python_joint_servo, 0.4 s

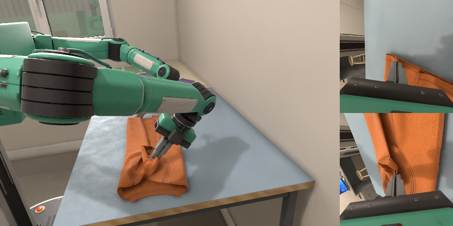R joints 91 46 -112 85 -59 98 -48, 520 -306 41, -63 9 -77, 76 -9 -64, 3. L joints 81 15 -98 77 116 -101 -34, 508 37 31, -64 9 -76, 76 -9 -65, 3. Torso joints 536. Base. Camera 461 -898 428, 17 90 -40, 97 -22 -9
right.servo_j([1.597, 0.794, -1.959, 1.478, -1.033, 1.704, -0.833])
right.gripper.move(0.003)
left.servo_j([1.412, 0.259, -1.710, 1.340, 2.033, -1.770, -0.589])
left.gripper.move(0.003)
torso.move(0.536)
base.move(0.000, 0.000, 0.000)

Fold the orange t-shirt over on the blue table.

right.servo_j([1.597, 0.794, -1.961, 1.482, -1.033, 1.708, -0.826])
right.gripper.move(0.014)
left.servo_j([1.414, 0.262, -1.708, 1.348, 2.032, -1.767, -0.584])
left.gripper.move(0.014)
